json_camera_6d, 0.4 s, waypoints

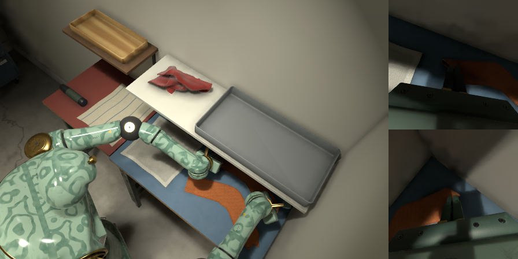R 320 323 1151, 48 30 82, 24 86 -45, 2. L 94 124 1264, 38 -9 92, 84 44 -31, 3. Base. Camera 1960, 5 -54 -84
{"right": {"position": [0.320, 0.323, 1.151], "rotation": [0.841, -0.419, -0.341, 0.243, 0.858, -0.453], "gripper": 0.002}, "left": {"position": [0.094, 0.124, 1.264], "rotation": [0.380, -0.893, -0.240, 0.843, 0.442, -0.307], "gripper": 0.003}, "base": [0.000, 0.000, 0.000]}

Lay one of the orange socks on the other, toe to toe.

{"right": {"position": [0.280, 0.351, 1.108], "rotation": [0.843, -0.425, -0.329, 0.255, 0.856, -0.450], "gripper": 0.000}, "left": {"position": [0.050, 0.159, 1.219], "rotation": [0.374, -0.895, -0.244, 0.847, 0.437, -0.303], "gripper": 0.000}, "base": [0.000, 0.000, 0.000]}
